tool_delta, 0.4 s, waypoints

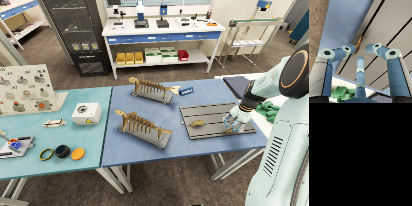R 431 617 402, 0 100 -4, -11 4 99, 25, tips 0 -20 146, 18 10 146, -18 10 146. Base. Camera 662, 0 73 69, 100 0 0

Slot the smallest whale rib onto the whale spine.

R500500501500500500487t500507500i494497500m506497500 B500500500
